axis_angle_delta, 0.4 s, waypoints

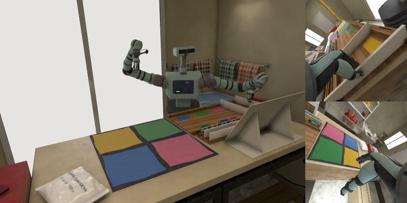R 441 -332 348, 0 0 -100, 100 0 0, 81, tips 13 -10 103, 18 89 104, 3 90 105. L 264 530 51, 0 -1 -100, -57 82 -1, 4, tips 13 -29 105, 18 -45 106, 4 -46 106. Base. Camera 1919 14 589, -94 -15 -31, -15 99 -5

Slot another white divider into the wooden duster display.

right position: 0.0 0.0 0.0
left position: 0.1 0.0 -0.6; gripper: 0.0; thumb: 0.1 -0.8 -0.2; index: -0.1 0.6 -0.2; middle: 0.0 0.3 -0.2
base: 0.0 0.0 0.0
